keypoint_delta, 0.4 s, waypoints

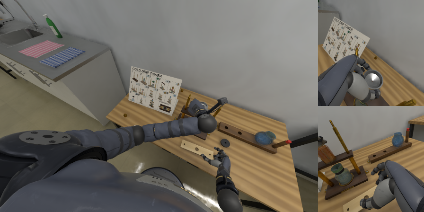R 274 604 141, -31 64 70, 91 0 41, 48, tips 15 3 124, 15 90 125, 6 44 74, -10 40 66, -21 39 60. L 247 489 366, 60 67 43, 59 0 -81, 34, tips 15 -12 124, 15 -79 125, 6 -45 63, -10 -42 56, -22 -42 51. Base. Camera 1452, 0 80 60, 100 0 0

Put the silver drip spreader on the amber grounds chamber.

R500500500505500502496500498t500500500m500500500r500501500l500500500 L500504499491500512508500488t500485498i501515498m500500500r500500500l501501500 B500500500
